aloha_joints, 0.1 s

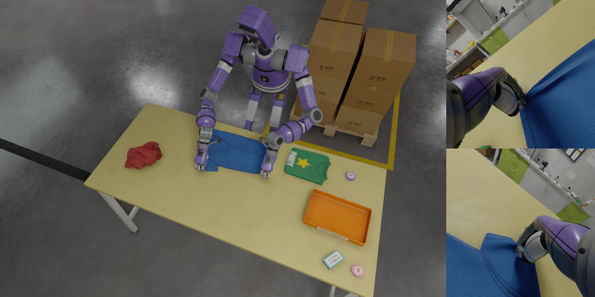R joints 77 18 -43 60 26 -61 27, 689 -152 14, 0 0 -100, 100 1 0, 2, tips 17 46 118, 20 60 123, 4 64 123, -12 68 122. L joints 64 34 -42 90 26 -69 38, 603 190 13, 0 0 -100, -100 -1 0, 3, tips 17 -44 118, 20 -60 123, 4 -63 123, -12 -65 122. Torso joints 422. Base. Camera 1470 370 1432, -53 -27 -80, -38 92 -5
[1.124, 0.587, -0.739, 1.569, 0.455, -1.199, 0.659, 0.03, 0.017, -0.044, 0.118, 0.020, -0.060, 0.123, 0.004, -0.063, 0.123, -0.012, -0.065, 0.122, 1.350, 0.314, -0.752, 1.056, 0.456, -1.064, 0.478, 0.02, 0.017, 0.046, 0.118, 0.020, 0.060, 0.123, 0.004, 0.064, 0.123, -0.012, 0.068, 0.122, 0.422, 0.000, 0.000, 0.000]

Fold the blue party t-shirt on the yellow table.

[1.120, 0.589, -0.738, 1.574, 0.454, -1.199, 0.661, 0.00, 0.018, -0.050, 0.117, 0.020, -0.053, 0.122, 0.004, -0.060, 0.122, -0.012, -0.062, 0.122, 1.347, 0.316, -0.752, 1.061, 0.456, -1.067, 0.479, 0.00, 0.017, 0.051, 0.117, 0.021, 0.054, 0.121, 0.004, 0.060, 0.122, -0.012, 0.063, 0.122, 0.422, 0.000, 0.000, 0.000]
